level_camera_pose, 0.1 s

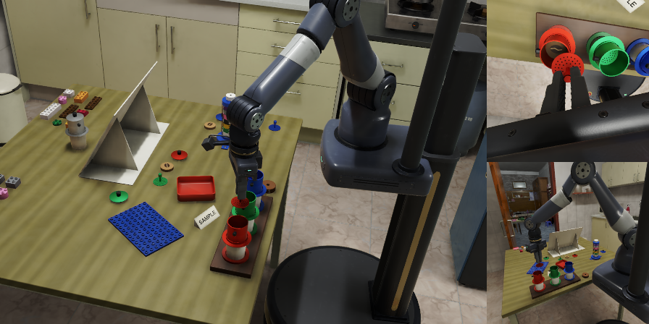R 38 820 1060, 0 100 0, -22 0 98, 10. Base. Camera 1813, 3 57 82, 100 -5 0
R509705515500600500478500598010 B500500500

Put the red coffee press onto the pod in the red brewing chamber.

R510705515500600500478500598009 B509518500
